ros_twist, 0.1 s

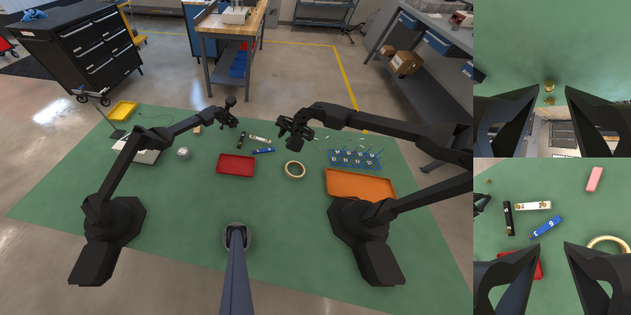R 368 -200 998, 26 22 -94, -29 -91 -30, 30. L 598 31 869, 47 -32 -82, 56 83 0, 33. Head 0 55. Camera -88 0 1508, 57 0 -82, 0 -100 0

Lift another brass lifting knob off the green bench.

right_twist: {linear: {x: 0.000, y: 0.000, z: 0.000}, angular: {x: 0.00, y: 0.00, z: 0.00}}
right_gripper: {position: 0.030}
left_twist: {linear: {x: -0.001, y: 0.007, z: -0.005}, angular: {x: 0.02, y: -0.01, z: -0.01}}
left_gripper: {position: 0.023}
head: {pan: 0.00, tilt: 0.00}
